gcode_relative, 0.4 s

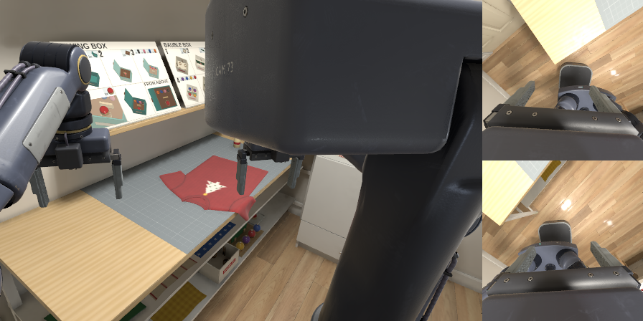R 352 -135 376, 0 0 -100, 0 -100 0, 110. L 387 221 376, 0 0 -100, 0 -100 0, 110. Base. Camera -100 118 684, 83 -34 -45, -34 -94 9

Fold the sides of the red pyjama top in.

T1 G91 G1 X-0.1 Y0.0 Z0.0
T2 G91 G1 X-0.1 Y0.0 Z0.0
M100 (base) 34.2 -70.0 3.6
